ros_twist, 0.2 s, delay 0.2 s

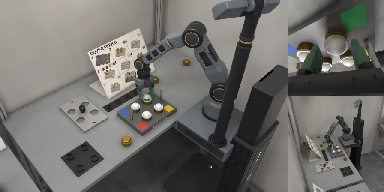R 416 186 966, -23 7 -97, -28 -96 0, 61. Base. Camera -421 1027 1967, 54 -53 -65, -70 -72 1

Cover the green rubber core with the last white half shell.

twist: {linear: {x: 0.001, y: -0.002, z: 0.000}, angular: {x: 0.02, y: 0.07, z: 0.00}}
gripper: {position: 0.061}
cmd_vel: {linear: {x: 0.000, y: 0.000}, angular: {z: 0.00}}
